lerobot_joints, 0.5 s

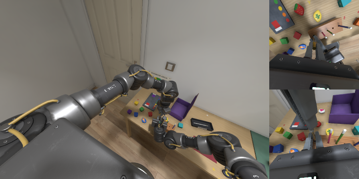R joints 58 2 -128 78 23 -69 100, 561 28 106, 85 15 -50, 18 -98 0, 11. L joints 83 -4 -117 62 -63 6 116, 563 28 172, 0 0 -100, -68 -73 0, 12. Torso joints 909. Base. Camera 122 38 828, 63 33 -70, 47 -88 0
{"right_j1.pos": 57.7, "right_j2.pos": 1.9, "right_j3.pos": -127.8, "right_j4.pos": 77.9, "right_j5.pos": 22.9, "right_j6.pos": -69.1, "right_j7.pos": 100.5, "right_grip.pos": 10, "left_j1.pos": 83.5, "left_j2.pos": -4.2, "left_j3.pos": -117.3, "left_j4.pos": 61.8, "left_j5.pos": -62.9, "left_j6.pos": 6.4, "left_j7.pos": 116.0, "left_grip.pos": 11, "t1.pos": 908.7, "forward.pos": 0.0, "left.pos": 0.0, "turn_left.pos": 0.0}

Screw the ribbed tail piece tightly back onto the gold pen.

{"right_j1.pos": 57.6, "right_j2.pos": 2.0, "right_j3.pos": -127.4, "right_j4.pos": 78.0, "right_j5.pos": 22.6, "right_j6.pos": -69.0, "right_j7.pos": 100.4, "right_grip.pos": 6, "left_j1.pos": 87.2, "left_j2.pos": -6.1, "left_j3.pos": -126.9, "left_j4.pos": 64.7, "left_j5.pos": -54.8, "left_j6.pos": 12.1, "left_j7.pos": 57.0, "left_grip.pos": 6, "t1.pos": 908.4, "forward.pos": 0.0, "left.pos": 0.0, "turn_left.pos": 0.0}
